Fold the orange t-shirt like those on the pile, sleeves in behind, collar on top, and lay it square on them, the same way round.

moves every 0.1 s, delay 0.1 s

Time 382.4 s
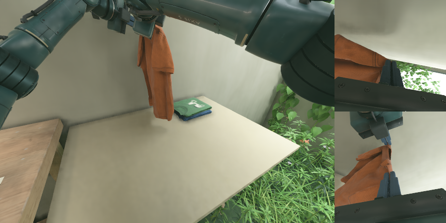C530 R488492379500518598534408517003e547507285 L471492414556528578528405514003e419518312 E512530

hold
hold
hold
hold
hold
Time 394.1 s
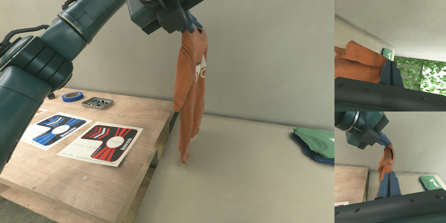C530 R513499331547537580585458469003e559485266 L526499368582553520557420479003e438515314 E512530

R510508499499501501500e507495492 L512508499500500502500
R513508499499502501500e508494491 L515508499500501502500
R516508500498502501500e510496494 L518507500501502502500
R518507501498502501500 L519508501501502502500
R519508501498503501500 L521508501501502502500
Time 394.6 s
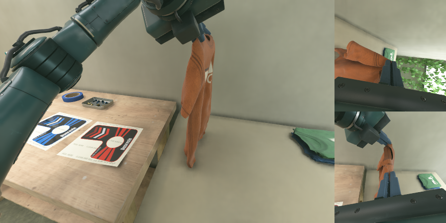C530 R519503331549539578585458468003e563484263 L533503367581556519559422477003e443515315 E512530

R520508501499503501500 L523508499501502502500
R519508499499503501500 L522508498501501502500
R519509497498503502500e513498494 L521508497501501503500
R518510496498502502500e511495489 L520509496501501503500
R517509495499502502500e512497490 L519509494502501503500
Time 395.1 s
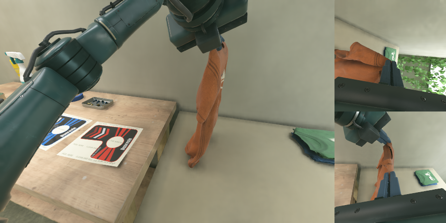C530 R529507330552543574584459464003e570484262 L545508366579559517561425474003e454515314 E512530

R517510495498502502500 L518510494502501504500
R517511495498502502500 L518511494502501504500
R517512494498502502500 L519512493502501504500
R517512493498502502500 L518512493502501505500
R517512493498502502500 L518512492502501505500
